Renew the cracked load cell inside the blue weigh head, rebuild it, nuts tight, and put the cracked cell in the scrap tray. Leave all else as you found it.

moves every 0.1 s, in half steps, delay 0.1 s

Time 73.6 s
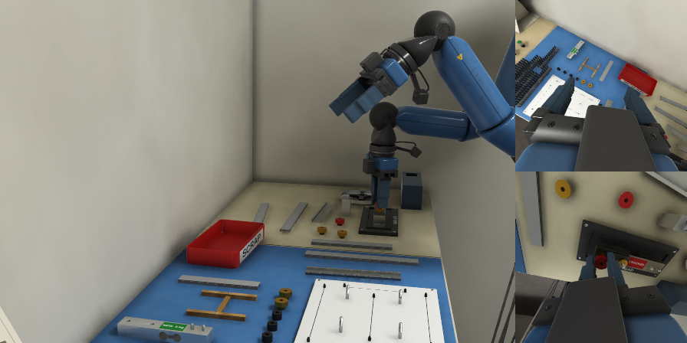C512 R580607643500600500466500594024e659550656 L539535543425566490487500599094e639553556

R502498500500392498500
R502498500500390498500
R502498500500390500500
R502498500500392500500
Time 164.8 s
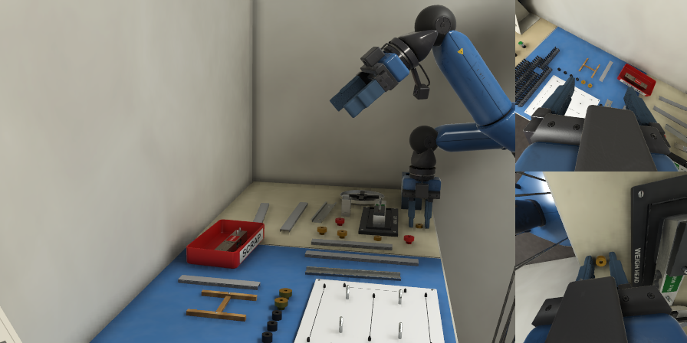C512 R608623648500600500402500522030e686551660 L539533544426566490487500599094e639550556

R500498500500500500470
hold
hold
R500500500
hold
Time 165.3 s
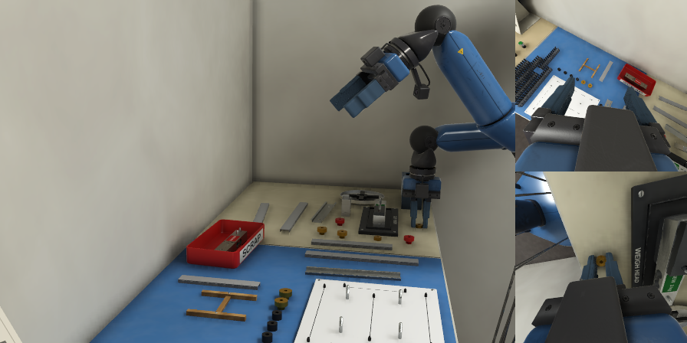C512 R608623648500600500402500522020e686551660 L539533544426566490487500599094e639550556

hold
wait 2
R500476500
R500450500
R498426500
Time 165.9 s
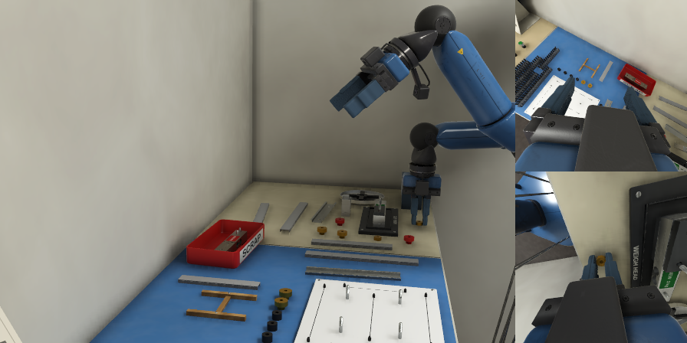C512 R608619648500600500402500522018e686551660 L539533544426566490487500599094e639550556

R496410501
R479410505
R456424510
R429452516
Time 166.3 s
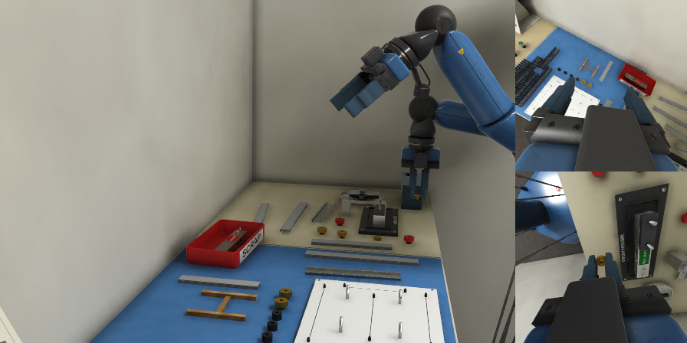C512 R606603648499600500402500522018e685551660 L539532544425566490487500599094e639550556

R410478521
R412500520
R427516516
R456530510
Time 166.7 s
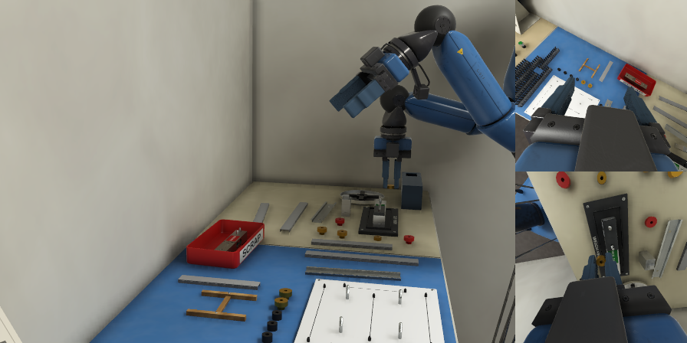C512 R587598653501600500402501522018e667549658 L539533544426566490487500599094e639550556

R481534505
R496522501
R500506500
hold
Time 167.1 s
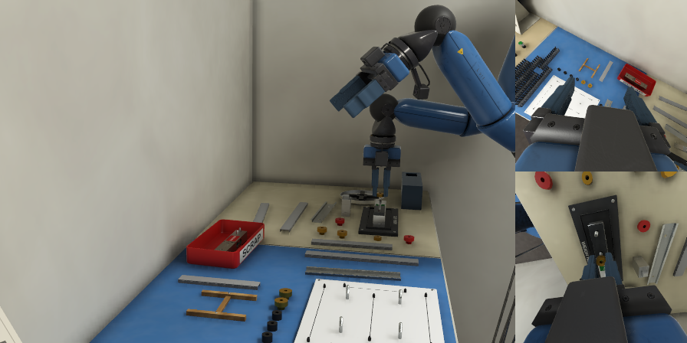C512 R582603654500600500402500522018e662548658 L539532544426566490487500599094e639550556

R500500500
hold
hold
hold
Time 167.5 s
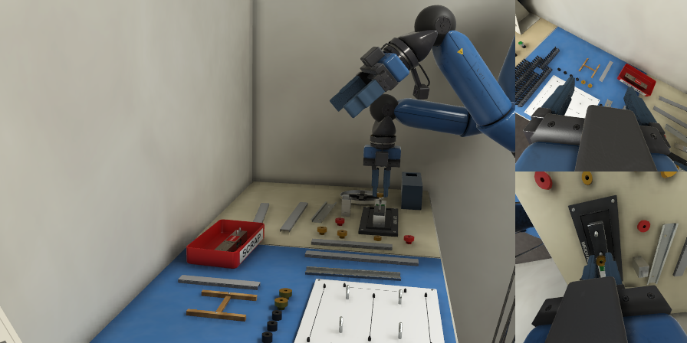C512 R582603654500600500402500522018e662548658 L539533544426566490487500599094e639550556

hold
hold
R500508500
R500516500
R500518500
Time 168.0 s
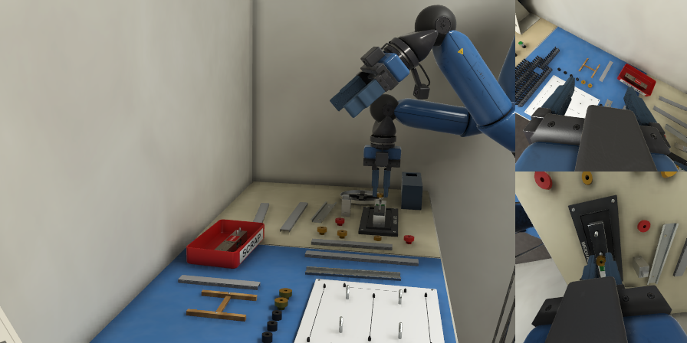C512 R582604654500600500402500522018e662548658 L539533544426566490487500599094e639550556

R502516500
hold
R502502500
R500500500
